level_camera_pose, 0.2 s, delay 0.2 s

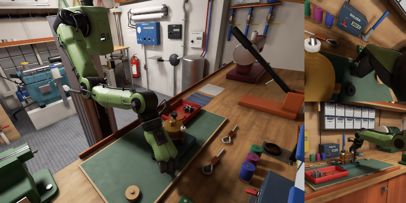R 22 420 321, 0 100 0, 45 0 -89, 11, tips 15 29 125, 15 65 126, 6 44 74, -10 41 65. Camera 1347, -3 48 88, 100 6 0
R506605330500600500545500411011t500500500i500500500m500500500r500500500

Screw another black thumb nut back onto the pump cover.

R505605330500600500545500411000t502520494i503483494m500500497r500500497
